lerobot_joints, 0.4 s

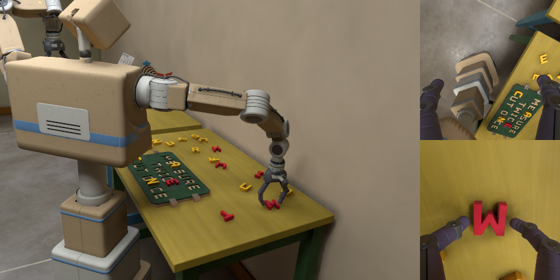R joints 86 80 -124 69 -53 12 -38, 249 -648 5, 0 0 -100, -53 85 0, 55, tips 0 -36 146, 0 36 146. L joints 165 37 -145 102 -84 51 -69, 321 382 403, 0 0 -100, 95 -31 0, 126, tips 0 75 146, 0 -74 147. Torso joints 590. Base. Camera -952 -719 701, 90 26 -36, 29 -95 5
{"right_j1.pos": 85.5, "right_j2.pos": 79.7, "right_j3.pos": -123.8, "right_j4.pos": 69.2, "right_j5.pos": -52.6, "right_j6.pos": 11.9, "right_j7.pos": -38.0, "right_grip.pos": 44, "right_thumb_x.pos": 0.0, "right_thumb_y.pos": -36.5, "right_thumb_z.pos": 145.9, "right_index_x.pos": 0.0, "right_index_y.pos": 35.5, "right_index_z.pos": 146.4, "left_j1.pos": 164.8, "left_j2.pos": 36.6, "left_j3.pos": -145.4, "left_j4.pos": 101.8, "left_j5.pos": -84.4, "left_j6.pos": 51.2, "left_j7.pos": -69.3, "left_grip.pos": 100, "left_thumb_x.pos": 0.0, "left_thumb_y.pos": 74.6, "left_thumb_z.pos": 146.0, "left_index_x.pos": 0.0, "left_index_y.pos": -74.1, "left_index_z.pos": 146.5, "t1.pos": 589.5, "forward.pos": 0.0, "left.pos": 0.0, "turn_left.pos": 0.0}

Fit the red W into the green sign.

{"right_j1.pos": 85.2, "right_j2.pos": 79.5, "right_j3.pos": -123.9, "right_j4.pos": 68.9, "right_j5.pos": -52.2, "right_j6.pos": 12.1, "right_j7.pos": -37.9, "right_grip.pos": 31, "right_thumb_x.pos": 0.0, "right_thumb_y.pos": -27.5, "right_thumb_z.pos": 145.9, "right_index_x.pos": 0.0, "right_index_y.pos": 27.0, "right_index_z.pos": 146.5, "left_j1.pos": 164.8, "left_j2.pos": 36.5, "left_j3.pos": -145.4, "left_j4.pos": 101.8, "left_j5.pos": -84.4, "left_j6.pos": 51.2, "left_j7.pos": -69.3, "left_grip.pos": 100, "left_thumb_x.pos": 0.0, "left_thumb_y.pos": 74.6, "left_thumb_z.pos": 146.0, "left_index_x.pos": 0.0, "left_index_y.pos": -74.1, "left_index_z.pos": 146.5, "t1.pos": 589.5, "forward.pos": 0.0, "left.pos": -0.3, "turn_left.pos": 0.0}
